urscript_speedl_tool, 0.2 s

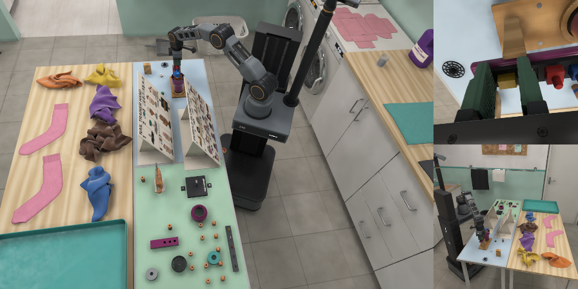R -153 1208 1419, 0 100 0, 15 1 -99, 26. Base. Camera 1347, 6 83 56, 100 -7 0

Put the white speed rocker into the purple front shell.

speedl(in_tool([0.000, 0.000, -0.017, 0.00, 0.00, 0.00]), a=5)
rq_move(169)
set_base([0.000, 0.000, 0.00])
